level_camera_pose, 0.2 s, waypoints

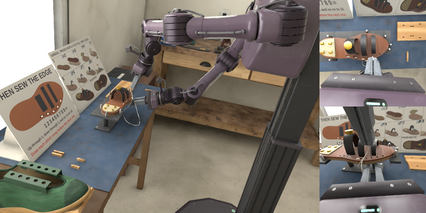R -51 563 1147, -96 29 0, 0 0 100, 12. L -52 478 1144, -29 95 9, 32 0 95, 1. Base. Camera 646, 6 44 89, 99 -14 0
R487641537404529500500500600012 L487619536471595509532500595001 B500500500

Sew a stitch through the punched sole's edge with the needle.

L487623536471595509532500595000
